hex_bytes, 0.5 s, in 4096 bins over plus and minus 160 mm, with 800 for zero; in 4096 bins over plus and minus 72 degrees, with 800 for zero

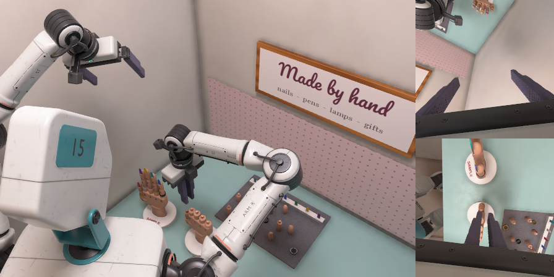R -120 942 745, 0 100 0, 69 0 73, 15. L -281 551 862, 15 82 55, -99 15 4, 128. Base. Camera 1930, -4 68 73, 100 6 0

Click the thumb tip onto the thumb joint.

65BC328D47FE7FAC95C87800800800800800800000800800800
